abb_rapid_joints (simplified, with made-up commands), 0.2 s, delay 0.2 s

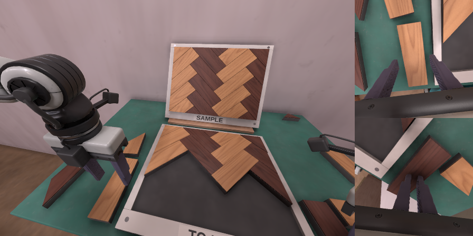R joints 107 75 -93 136 -67 113 34, 232 -326 37, -29 -17 -94, 50 -87 0, 13. L joints 134 56 -113 137 -63 84 74, 289 204 58, 0 0 -100, -2 -100 0, 69. Torso joints 373. Base. Camera 156 12 374, 79 11 -60, 14 -99 0
T_ROB_R: MoveAbsJ [106.7,74.7,-92.6,135.7,-66.5,112.7,34.2], v10, fine, tool0;
T_ROB_R: g_MoveTo 13.1;
T_ROB_L: MoveAbsJ [134.0,55.8,-112.8,136.7,-63.2,83.6,73.6], v10, fine, tool0;
T_ROB_L: g_MoveTo 69.4;
Set_torso [373.3];
Set_base [0.0,0.0,0.0];

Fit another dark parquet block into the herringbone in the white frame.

T_ROB_R: MoveAbsJ [109.3,73.9,-90.0,135.7,-60.5,114.2,39.7], v150, fine, tool0;
T_ROB_R: g_MoveTo 53.1;
